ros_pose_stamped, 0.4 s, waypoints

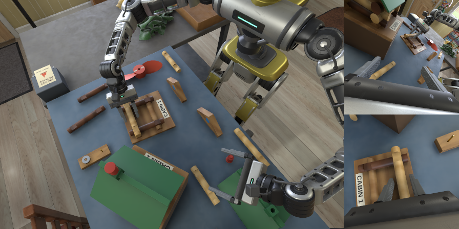R 543 -163 40, 17 48 -86, 94 -35 -1, 42. L 485 235 145, 22 -84 -50, -88 -39 26, 110. Base. Camera 673 261 771, -31 -37 -88, -72 69 -4
right_pose: {position: {x: 0.5434, y: -0.1628, z: 0.0398}, orientation: {x: -0.791, y: -0.550, z: -0.217, w: 0.155}}
right_gripper: {position: 0.0420}
left_pose: {position: {x: 0.4851, y: 0.2353, z: 0.1447}, orientation: {x: 0.759, y: -0.417, z: 0.344, w: 0.363}}
left_gripper: {position: 0.1100}
base: {forward: 0.0000, left: 0.0000, turn_left: 0.000}

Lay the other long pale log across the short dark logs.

right_pose: {position: {x: 0.5436, y: -0.1629, z: 0.0403}, orientation: {x: -0.791, y: -0.551, z: -0.217, w: 0.156}}
left_pose: {position: {x: 0.4832, y: 0.2671, z: 0.1192}, orientation: {x: 0.719, y: -0.551, z: 0.335, w: 0.260}}
base: {forward: -0.0002, left: 0.0000, turn_left: 0.000}
